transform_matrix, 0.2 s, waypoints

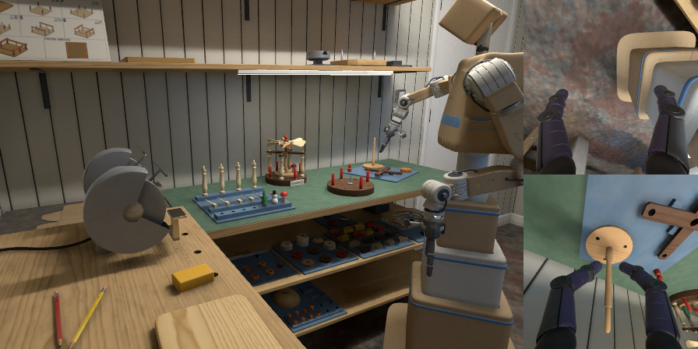R 366 -684 897, 38 -2 -93, 7 100 1, 25, tips 0 -21 146, 0 20 147. L 130 290 705, 0 0 -100, 0 -100 0, 126, tips 0 75 146, 0 -74 147. Base. Camera 219 1458 1263, 38 -89 -24, -92 -39 -1
right matrix: -0.924 0.073 0.376 0.366 0.073 0.997 -0.016 -0.684 -0.376 0.012 -0.927 0.897; gripper: 0.025; thumb: 0.000 -0.021 0.146; index: 0.000 0.020 0.147
left matrix: 1.000 0.000 -0.003 0.130 0.000 -1.000 0.002 0.290 -0.003 -0.002 -1.000 0.705; gripper: 0.126; thumb: 0.000 0.075 0.146; index: 0.000 -0.074 0.147
base: 0.000 0.000 0.000

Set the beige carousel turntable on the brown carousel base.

right matrix: -0.923 0.077 0.377 0.370 0.074 0.997 -0.023 -0.689 -0.377 0.006 -0.926 0.896; index: 0.000 0.021 0.147
left matrix: 1.000 0.000 -0.001 0.130 0.000 -1.000 0.001 0.290 -0.001 -0.001 -1.000 0.705
